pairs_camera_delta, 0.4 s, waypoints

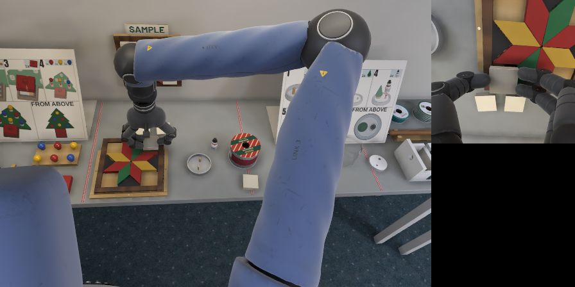R -213 -1 990, -8 59 81, -99 2 -11, 41, tips 0 -32 159, 15 31 160, -15 31 160. Base. Camera 859, 7 -59 -80

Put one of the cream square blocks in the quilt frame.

position x=+0 y=+2 z=+3 rotation rx=-0.1 ry=+0.0 rz=+0.0 grip=-15 thumb thumb_x=+0 thumb_y=+7 thumb_z=-3 index index_x=+0 index_y=-5 index_z=-2 middle middle_x=+0 middle_y=-6 middle_z=-2 | base forward=+0 left=+0 turn_left=+0.0
